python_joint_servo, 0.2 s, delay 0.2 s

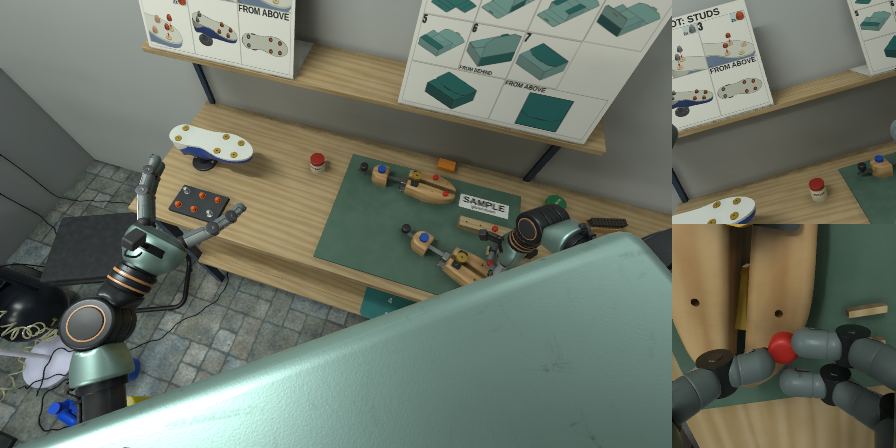R joints -29 50 89 49 -60 44, 260 -511 67, 1 -1 -100, 72 -69 1, 5, tips 0 -14 130, 12 12 131, -12 5 129. L joints -21 9 124 92 -40 -5, 466 98 428, 71 -70 10, -65 -70 -31, 126, tips 0 75 145, 12 -74 147, -12 -74 147. Torso joints 920. Base. Camera 111 -22 863, 44 -15 -88, -33 -95 0
right.servo_j([-0.513, 0.869, 1.562, 0.857, -1.047, 0.761])
right.gripper.move(0.005)
right.move_thumb(0.000, -0.014, 0.130)
right.move_index(0.012, 0.012, 0.131)
right.move_middle(-0.012, 0.005, 0.129)
left.servo_j([-0.358, 0.149, 2.158, 1.611, -0.696, -0.092])
left.gripper.move(0.126)
left.move_thumb(0.000, 0.075, 0.145)
left.move_index(0.012, -0.074, 0.147)
left.move_middle(-0.012, -0.074, 0.147)
torso.move(0.920)
base.move(0.000, 0.000, 0.000)

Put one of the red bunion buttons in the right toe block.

right.servo_j([-0.700, 0.902, 1.685, 0.828, -0.949, 0.815])
right.gripper.move(0.000)
right.move_thumb(0.000, -0.009, 0.127)
right.move_index(0.012, 0.007, 0.129)
left.servo_j([-0.357, 0.148, 2.158, 1.608, -0.696, -0.090])
